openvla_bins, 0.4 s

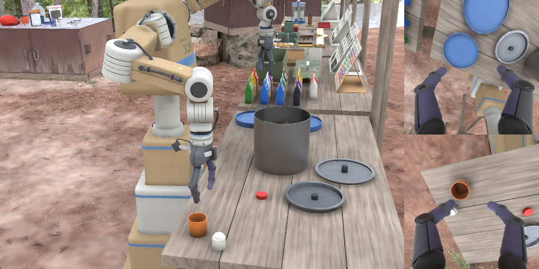R 4 155 1274, 4 93 38, 45 -35 82, 62, tips 0 -40 146, 0 39 146. L 271 -278 1995, 3 93 36, 26 34 -90, 99, tips 0 58 146, 0 -57 147. Base. Camera 722, -3 -93 -36

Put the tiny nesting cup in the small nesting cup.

115 144 113 128 128 128 127 128 128 128 128 128 128 128 128 128 128 128 128 200 128 128 128 128 128 128 128 128 128
